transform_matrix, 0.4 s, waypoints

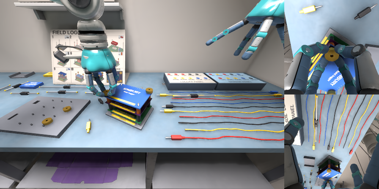R 472 -300 205, -2 15 -99, -82 56 10, 116, tips 0 -65 123, 96 0 109, 0 65 123, -96 0 109. L 420 115 102, 0 1 -100, 62 79 1, 18, tips 0 16 123, 16 0 123, 0 -16 123, -16 0 123. Base. Head 0 34. Camera 165 0 265, 82 0 -57, 0 -100 0
right matrix: -0.567 -0.823 -0.022 0.472 -0.816 0.558 0.153 -0.300 -0.114 0.104 -0.988 0.205; gripper: 0.116; thumb: 0.000 -0.065 0.123; index: 0.096 0.000 0.109; middle: 0.000 0.065 0.123; ring: -0.096 0.000 0.109
left matrix: -0.787 0.616 0.001 0.420 0.616 0.787 0.008 0.115 0.004 0.007 -1.000 0.102; gripper: 0.018; thumb: 0.000 0.016 0.123; index: 0.016 0.000 0.123; middle: 0.000 -0.016 0.123; ring: -0.016 0.000 0.123
base: 0.000 0.000 0.000
head: 0.002 0.600

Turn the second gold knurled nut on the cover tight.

right matrix: -0.567 -0.823 -0.021 0.473 -0.816 0.558 0.153 -0.300 -0.114 0.104 -0.988 0.205; gripper: 0.117; index: 0.096 0.000 0.108; middle: 0.000 0.064 0.123; ring: -0.095 0.000 0.109
left matrix: -0.001 1.000 -0.001 0.420 1.000 0.001 0.009 0.114 0.009 -0.001 -1.000 0.103; gripper: 0.004; thumb: 0.000 0.007 0.118; index: 0.002 0.000 0.116; middle: 0.000 -0.002 0.116; ring: -0.003 0.000 0.116
base: 0.000 0.000 -0.001
